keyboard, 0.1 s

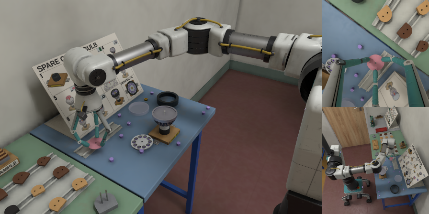R -223 595 648, -1 100 0, -89 -1 45, 42, tips 0 -27 199, 24 14 199, -24 14 199. Base. Camera 644, 0 57 82, 100 0 0

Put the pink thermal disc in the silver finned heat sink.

> d19 r9 w7 q3 x15
